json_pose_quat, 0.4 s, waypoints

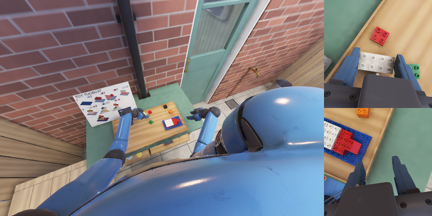R 410 -396 124, 50 28 -82, 50 -86 0, 50. L 592 -59 63, 24 -55 -80, -91 -41 0, 63. Base. Camera 96 -26 897, 50 -20 -84, -37 -93 0
{"right": {"position": [0.410, -0.396, 0.124], "rotation": [0.076, -0.921, -0.249, -0.289], "gripper": 0.050}, "left": {"position": [0.592, -0.059, 0.063], "rotation": [0.171, 0.798, -0.514, 0.264], "gripper": 0.063}, "base": [0.000, 0.000, 0.000]}

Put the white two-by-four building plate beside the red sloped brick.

{"right": {"position": [0.409, -0.396, 0.124]}, "left": {"position": [0.546, -0.128, 0.092], "rotation": [0.193, 0.756, -0.574, 0.251], "gripper": 0.053}}
